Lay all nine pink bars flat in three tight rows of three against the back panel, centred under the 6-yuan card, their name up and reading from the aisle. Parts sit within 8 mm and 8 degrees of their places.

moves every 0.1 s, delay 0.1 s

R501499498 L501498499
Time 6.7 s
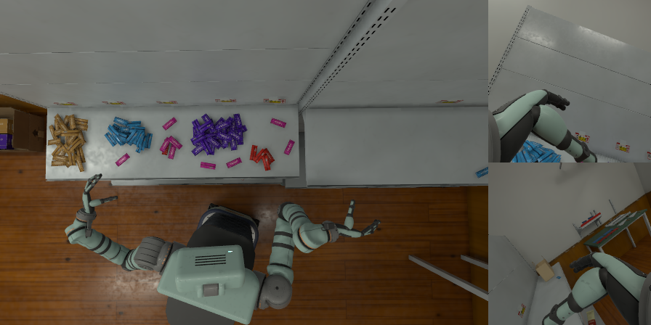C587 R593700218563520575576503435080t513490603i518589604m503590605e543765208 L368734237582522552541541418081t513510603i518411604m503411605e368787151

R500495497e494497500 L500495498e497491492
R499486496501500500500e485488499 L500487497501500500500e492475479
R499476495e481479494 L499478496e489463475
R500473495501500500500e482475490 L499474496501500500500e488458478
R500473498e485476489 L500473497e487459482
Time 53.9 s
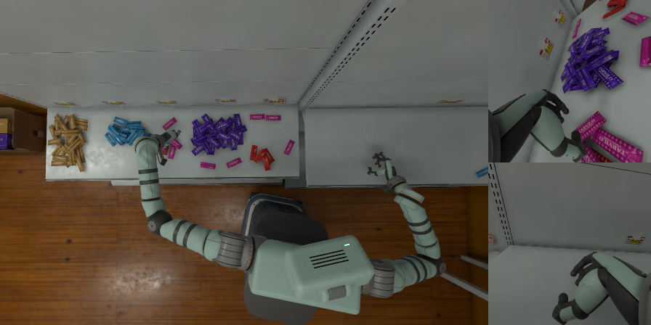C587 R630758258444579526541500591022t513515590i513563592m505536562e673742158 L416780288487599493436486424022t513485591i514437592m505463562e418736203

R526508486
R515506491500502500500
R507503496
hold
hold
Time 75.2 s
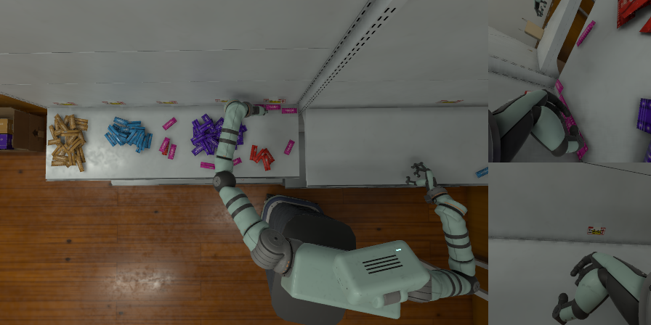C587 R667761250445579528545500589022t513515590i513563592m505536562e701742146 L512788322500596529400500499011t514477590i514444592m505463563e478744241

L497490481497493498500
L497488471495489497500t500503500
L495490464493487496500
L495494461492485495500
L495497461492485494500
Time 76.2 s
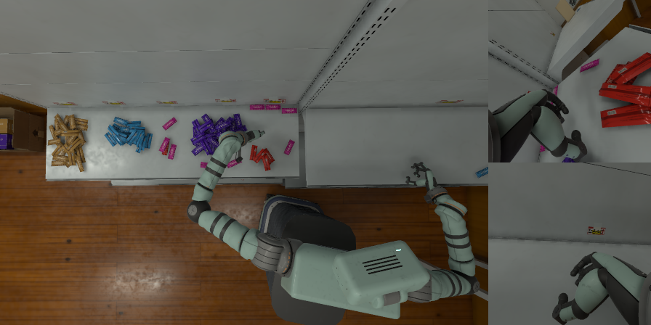C587 R667761250445579528545500589022t513515590i513563592m505536562e701742147 L507784288505600508413508452022t514484590i514437591m505463563e451739208

L492499469493485494500
L492500471493484494500
L491499472494484495500
L490498474494485495500
L490498476495485494500
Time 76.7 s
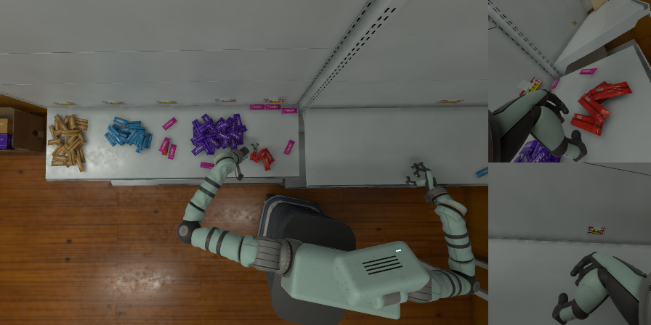C587 R667761250445579528545500589022t513515590i513563592m505536562e701742147 L503784271515599499432510427022t514484590i514437591m505463563e445733190

L490499478495484494500
L490499481495484494500
L489498483495485494500
L489498484496484494500
L489498486496484494500e503503474
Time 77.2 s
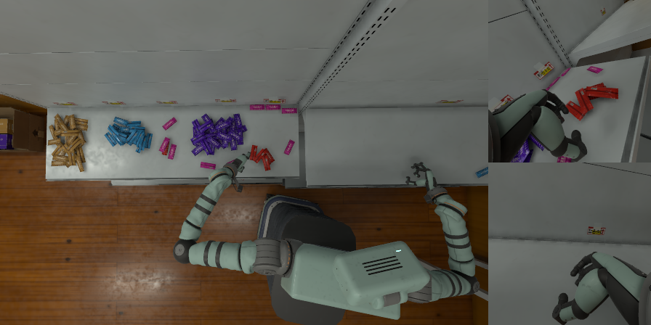C587 R667761250445579528545500589022t513515590i513563592m505536562e701742147 L497784260528596496459508409022t514484590i514437591m505463563e444730174

L488497489497484493500
L487497492497484493500
L488497493497484494500
L488497495498484494500
L487496498498485493500
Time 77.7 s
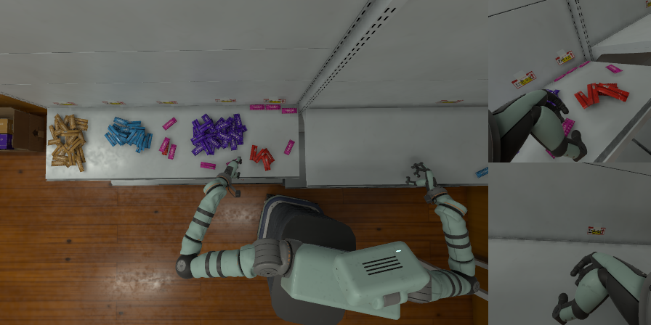C587 R667761250445579528545500589022t513515590i513563592m505536562e701742147 L492783256539592501487506401022t514484590i514437591m505463563e446732164

L487496500498485493500
L488497502499484493500
L488497503500484493500
L488498505500484493500
L488500506500484492500
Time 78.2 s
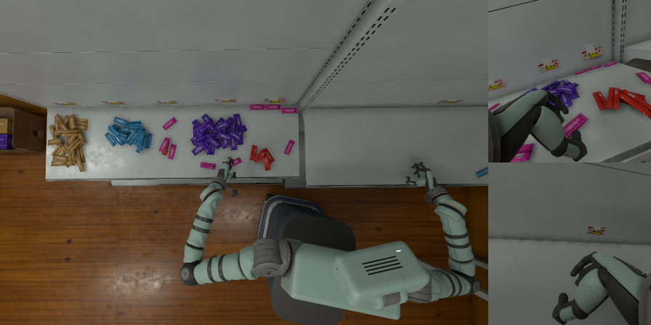C587 R667761250445579528545500589022t513515590i513563592m505536562e701742147 L485781256550586512518503402022t514484590i514437591m505463563e449735157

L490504507501486493500
L493506506501489494500
L495505504500492496500
L497503502500496498500
hold
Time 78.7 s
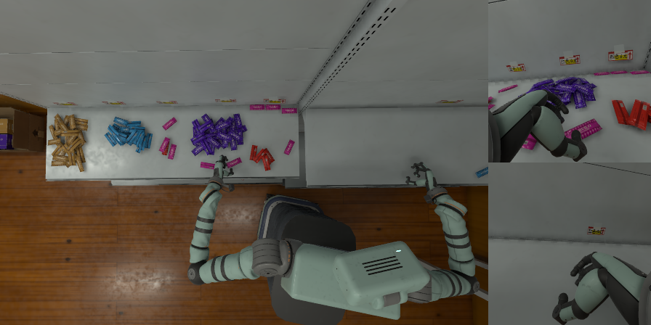C587 R667761250445579528545500589022t513515590i513563592m505536562e701742147 L480783260556579525541500409022t514484590i514437591m505463563e454744155

R500499499
hold
L500499499
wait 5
L501500500
L502502500
L505507502500501500500
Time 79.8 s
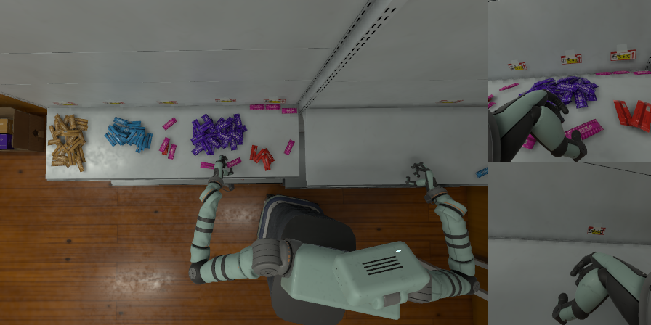C587 R667761250445579528545500589022t513515590i513563592m505536562e701742147 L481784261556579526542500409022t514484590i514437591m505463563e455745155

L509513503501502500500
L509515503
L508514503500501501500t500497500i500503500
L505511502t500495500i500505500
L502508500e506509502
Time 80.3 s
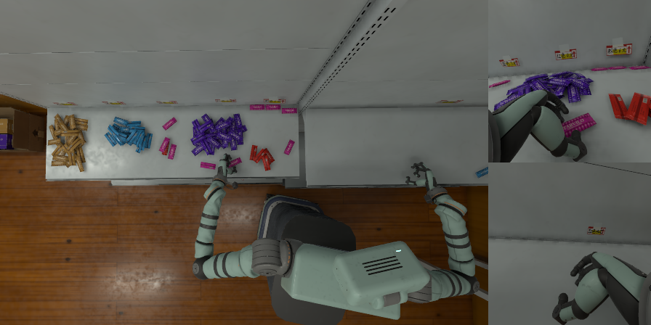C587 R667761250445579528545500589022t513515590i513563592m505536562e701742147 L485791263556579525540500408021t514484590i514438591m505463563e457750158

L501503500i501505500
Lt501498500i501505500
Lt500503500i501505500m500500501
Li501505500
Lt500499500i500501500
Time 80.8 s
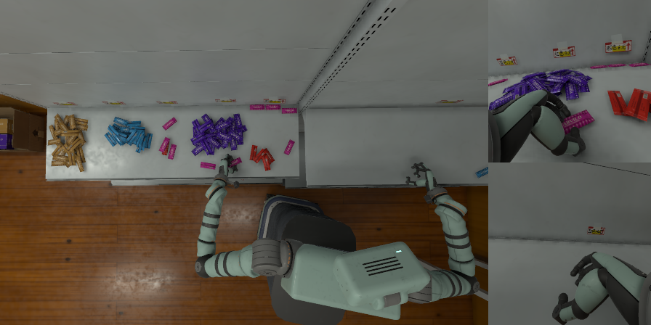C587 R667762250445579528545500589022t513515590i513563592m505536562e701742147 L485793263556579525540501408014t514481591i515445591m505464561e459753158

Lt500495499i500502499m500500499
Lm500500498
Lt500495499i500504499m500500497
Li501505498
L500500499i501506498m500500497
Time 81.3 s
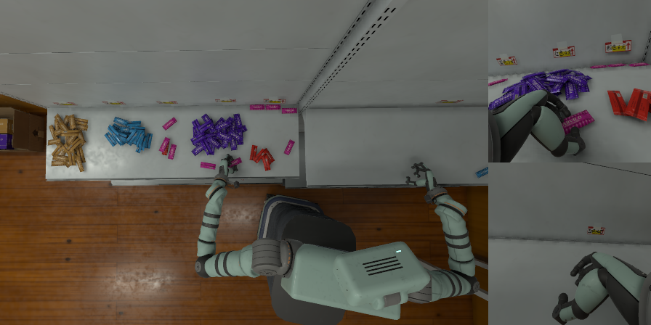C587 R667762250445579528545500589022t513515590i513563592m505536562e701742147 L485793263556579525540501408012t515479591i515445591m505463559e459753158

L500498499t500495498
L500491499
L502482501501501500500i501507497m500500497
L511475507502505500500t499497498i501506498
L520472515503509501500t499498498i501504498m500499498
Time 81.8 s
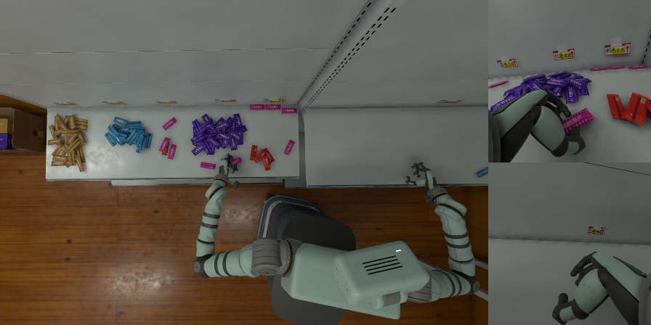C587 R667761250445579528545500589022t513515590i513563592m505536562e701742147 L487788264556579524538501408012t515479591i515445592m505463555e456750160

L526477527505511502500m500499500
L529484536506512501500i500505498
L527491543506512501500t499497499i500506498
L524496547505510501500t499497498i501507497m500500499e504509554
L521500549505509500500t499496498e510510554
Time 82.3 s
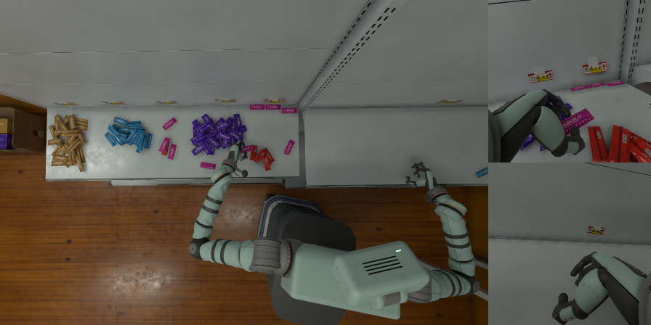C587 R667761250445579528545500589022t513515590i513563592m505536562e701742147 L501780283559579519517511402012t514479591i514445592m505462554e454752185

L518502550504508500500t500495497i502508496e513508554
L516505550504507500500
L515507549504506501500t499495498i501507497
L513508541503505501500
L510509531502503500500
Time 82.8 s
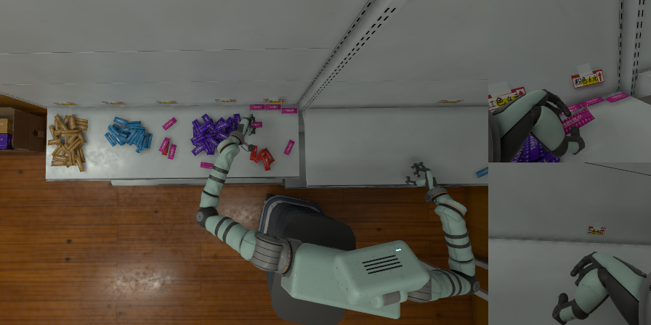C587 R667761250445579528545500589022t513515590i513563592m505536562e701742147 L511783310561578516503517402012t514478591i515445592m505463553e463755212

L506506518502502500500
L502503508
L500500502t500496498m500500499
Lt500498499i501505498
Lt500499499m500500501
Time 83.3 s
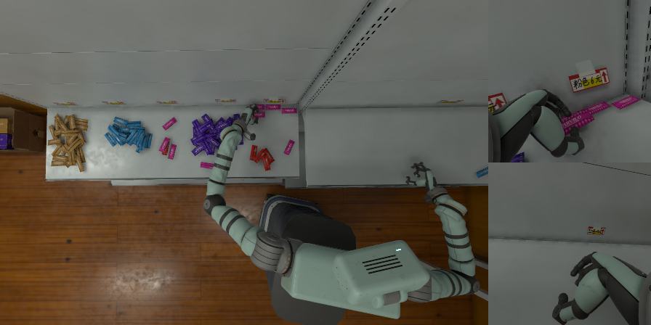C587 R667761250445579528545500589022t513515590i513563592m505536562e701742146 L513786318561577515500519402012t514478591i515445592m505463553e467756217

Lm500500502
Li500504498m500500503
hold
hold
hold
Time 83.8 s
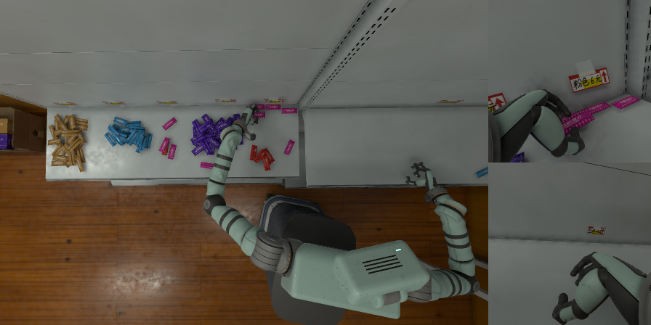C587 R667761250445579528545500589022t513515590i513563592m505536562e701742147 L513786318561578515500519402012t514479591i515445592m505463555e467756217

L500500499
L500503499
L500508499
L500512499
L499511499
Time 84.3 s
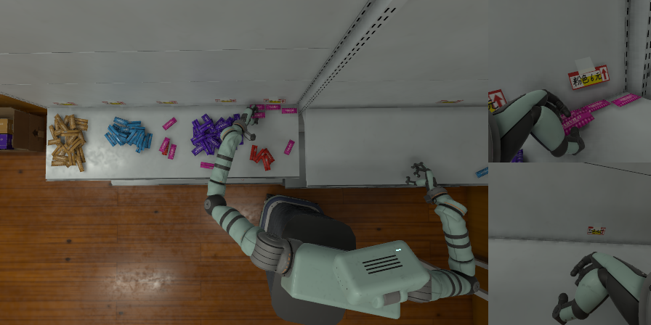C587 R667761250445579528545500589022t513515590i513563592m505536562e701742147 L513788318561578515500519402012t514479591i515445592m505463556e467757217

L499508499i501503499
L500504499t500499500i500501500
L500501499t500501500i500499500
Lt500502500
Lt499503500i499498499
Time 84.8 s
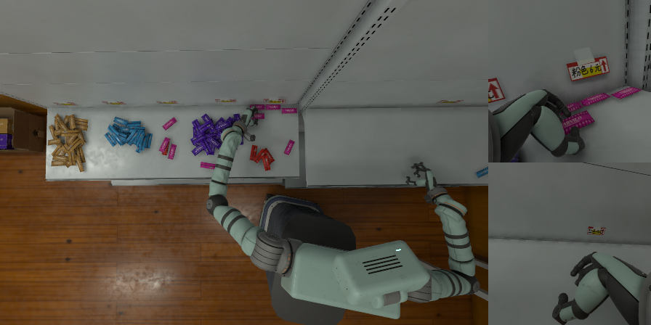C587 R667761250445579528545500589022t513515590i513563592m505536562e701742147 L513792317561577515500519402013t514479591i515444592m505463556e469759217

Lt499504501i499497500
Lt498507501i499494500m500500501
Lm500501504
Lt498506500m500500504
Lt498505500m500500504
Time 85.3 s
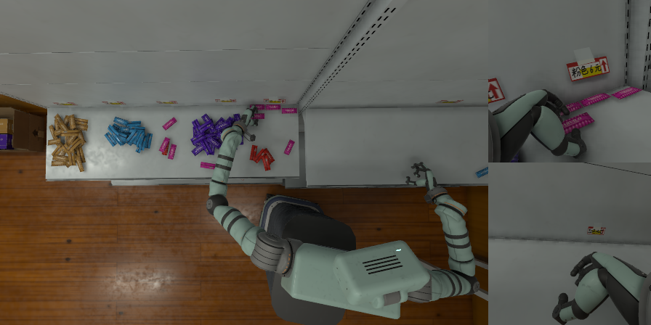C587 R667761250445579528545500589022t513515590i513563592m505536562e701742147 L513792318561577515500519402019t514483591i514439592m505463557e469759217

Lt498504500m500500503
Lt498504500
hold
Lm500500501
Lt499502500
hold
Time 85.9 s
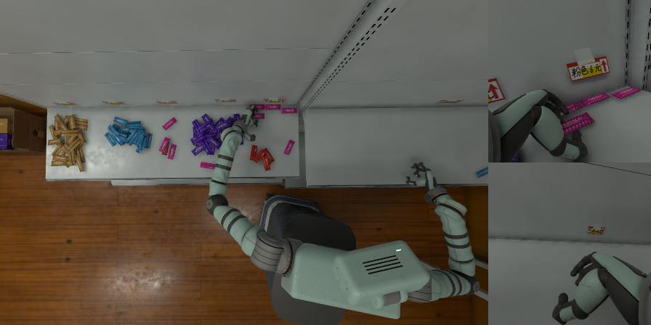C587 R667761250445579528545500589022t513515590i513563592m505536562e701742147 L513792318561578515500519402023t515486590i514438592m505463562e469759217

hold
L500499499
L500497499t499501500
L500492498
L497486497500499500500t498504500i499495499
L490479494499496500500t499508505i499490503
L480475490498492500500t499512510i499485510
L470475485497488500500i500489509e481489481
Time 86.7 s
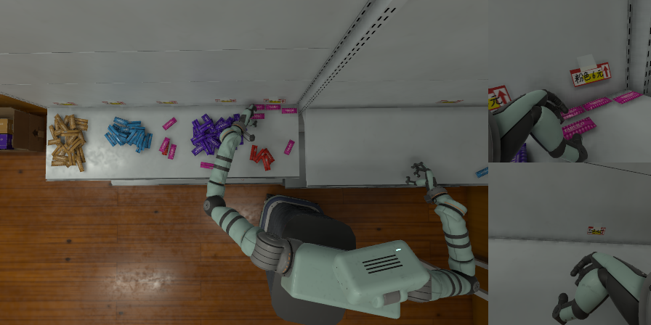C587 R667761250445579528545500589022t513515590i513563592m505536562e701742147 L509786316560578517505518402032t513492593i513431594m505463562e463755213

L462476481497485500500
L458479479496484500500
L457483479496483500500
L457486479496483500500
L456488479496483499500
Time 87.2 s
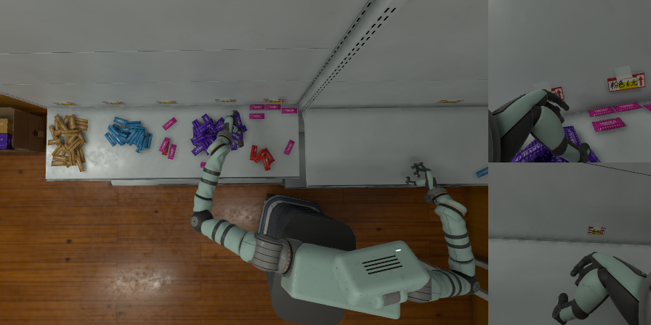C587 R667761250445579528545500589022t513515590i513563592m505536562e701742147 L487775306553579529534511407044t512499600i513422601m505463562e452748198

L456490479496483499500
L456492478495483499500e494495477
L456494478495483499500
L456495479496482499500
L456497479496482499500
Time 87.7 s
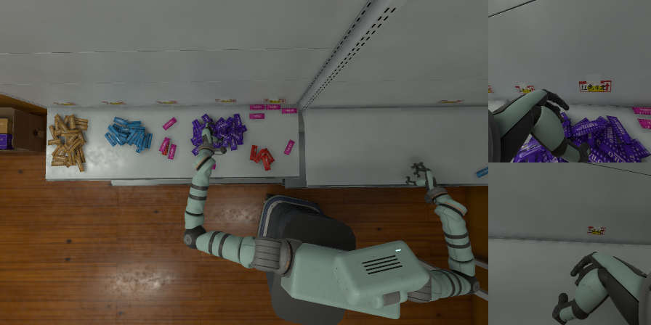C587 R667761250445579528545500589022t513515590i513563592m505536562e701742147 L463770294544581538562503422044t512499600i513422601m505463562e449744184

L456500478496483498500
L456502478496483498500
L456503478496482498500
L456506478497482497500
L456509478497483497500
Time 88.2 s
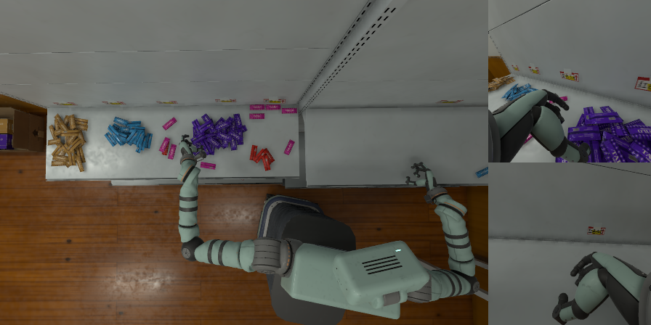C587 R667761250445579528545500589022t513515590i513563592m505536562e701742147 L440771284535582545583496444044t512499600i513422601m505463562e448742177

L457511479497483498500
L460513480497484498500
L469514484498487498500
L478513489499491498500
L488508494499495499500
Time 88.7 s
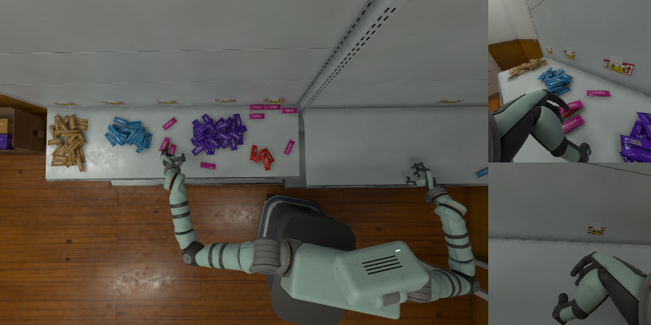C587 R667761250445579528545500589022t513515590i513563592m505536562e701742147 L418778274525583550595489471044t512499600i513422601m505463562e449743172

L495503497
L498500498500499500500
hold
hold
hold
hold
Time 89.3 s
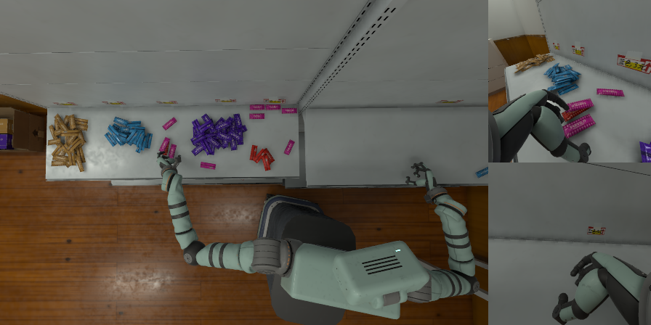C587 R667761250445579528545500589022t513515590i513563592m505536562e701742147 L414781272524583550596488476044t512499600i513422601m505463562e449744173

L501499499
L502499499
hold
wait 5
L501501501
L502505502
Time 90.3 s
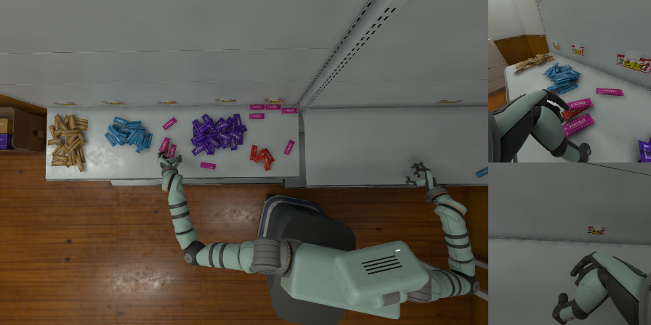C587 R667761250445579528545500589022t513515590i513563592m505536562e701742147 L415781272524583550596487476044t512499600i513422601m505463562e450745173

L504511503
L505515505500501501500
L503515504
L501512501
L502506500
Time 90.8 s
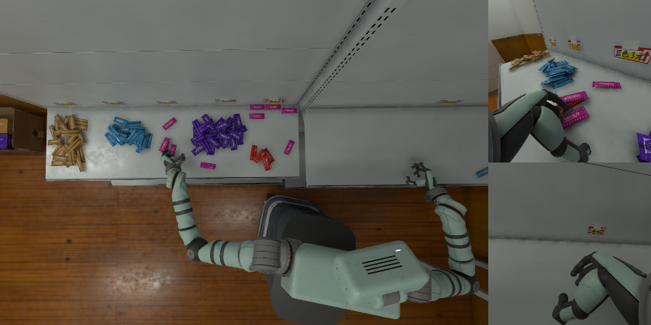C587 R667761250445579528545500589022t513515590i513563592m505536562e701742147 L417789274523583550596488475044t512499600i513422601m505463562e452749175

L502502499
L505500498
L508499497
L510499496
L510499496
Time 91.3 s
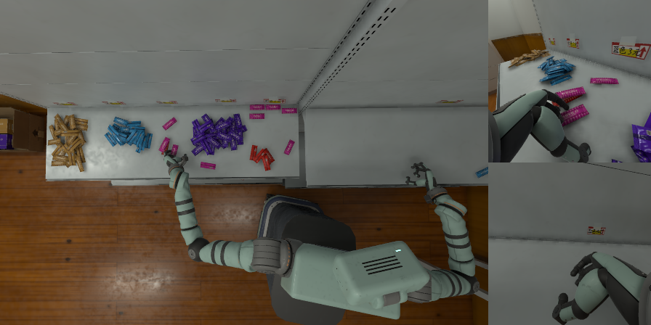C587 R667761250445579528545500589022t513515590i513563592m505536562e701742147 L420790274523583550596489475044t512499600i513422601m505463562e453750174

L510499497i499500500
L510499497
L509499497i499501500
L507497497
L503492498
